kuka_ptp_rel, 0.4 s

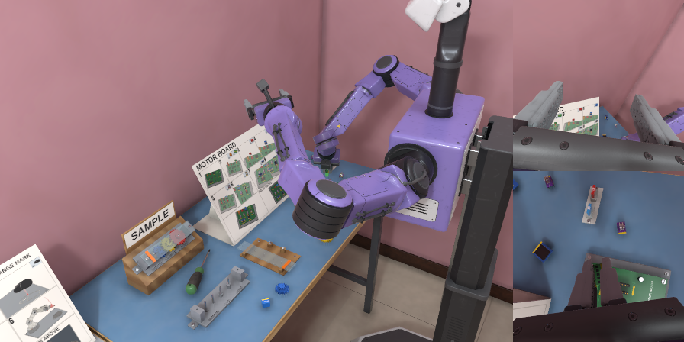R joints 101 42 48 112 36 98 119, 459 -281 78, 15 -50 -85, -96 -29 0, 12. L joints 143 73 53 133 52 11 62, 503 106 499, 67 -74 -7, -72 -67 18, 94. Torso joints 790. Base. Camera -113 1157 987, 46 -73 -51, -86 -51 -4

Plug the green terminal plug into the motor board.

R: PTP_REL {A1 -4.58, A2 -5.21, A3 4.18, A4 -9.10, A5 5.42, A6 4.97, A7 6.48}
R: GRIP(6.5)
